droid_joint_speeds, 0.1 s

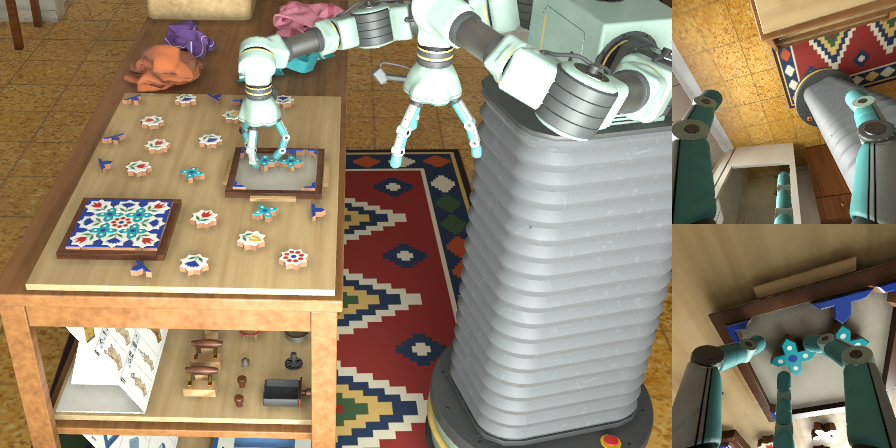R joints 74 31 -77 48 -135 102 46, 621 -328 42, 0 0 -100, -49 87 0, 50, tips 0 -33 146, 29 17 146, -29 17 146. L joints 108 42 -86 111 -115 124 -63, 422 191 310, 0 0 -100, 0 -100 0, 142, tips 0 82 147, 71 -41 147, -71 -41 147. Torso joints 351. Base. Camera 932 1460 1018, -22 -81 -54, -97 26 1

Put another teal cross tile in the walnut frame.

[0.09, -0.16, -0.09, -0.02, -0.01, 0.08, -0.11, 0.65, 0.000, 0.000, 0.000, 0.000, 0.000, 0.000, 0.000, 0.000, 0.000, 0.00, 0.00, 0.00, -0.01, 0.00, 0.00, -0.01, 0.00, 0.000, 0.000, 0.000, 0.000, 0.000, 0.000, 0.000, 0.000, 0.000, 0.000, 0.000, 0.000, 0.00]
